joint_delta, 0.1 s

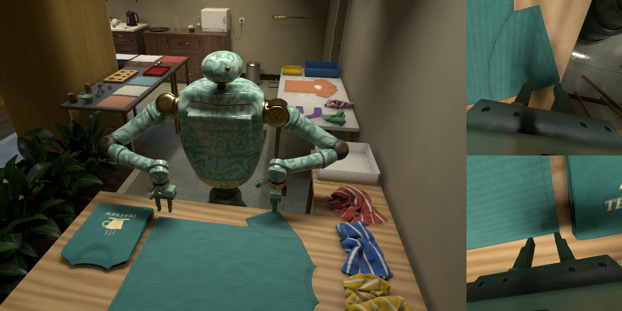R joints 43 57 -72 131 85 -105 105, 294 -223 866, 0 0 -100, -1 -100 0, 40. L joints 6 65 -46 144 74 -107 9, 205 264 862, -2 1 -100, -100 1 2, 40. Torso joints 376. Base. Camera 1339 245 1801, -85 -13 -51, -15 99 0

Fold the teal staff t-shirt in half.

R497502501499497503497500 L495502500500492507497500 B500500500
